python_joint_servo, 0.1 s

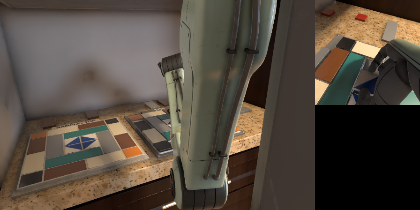R joints 18 6 123 -21 -96 71, 551 -209 32, 42 13 -90, 3 -99 -13, 25, tips 23 26 129, 23 86 131, 8 54 76, -14 52 68. Torso joints 668. Base. Camera -129 171 341, 88 -36 -32, -39 -92 -3
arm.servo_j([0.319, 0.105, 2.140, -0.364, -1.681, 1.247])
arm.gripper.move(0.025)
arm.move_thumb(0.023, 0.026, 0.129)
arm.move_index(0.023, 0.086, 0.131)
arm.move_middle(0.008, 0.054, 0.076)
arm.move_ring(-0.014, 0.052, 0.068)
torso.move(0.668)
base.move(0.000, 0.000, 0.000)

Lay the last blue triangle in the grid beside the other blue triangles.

arm.servo_j([0.317, 0.101, 2.135, -0.365, -1.673, 1.252])
arm.gripper.move(0.010)
arm.move_thumb(0.023, 0.037, 0.126)
arm.move_index(0.024, 0.076, 0.127)
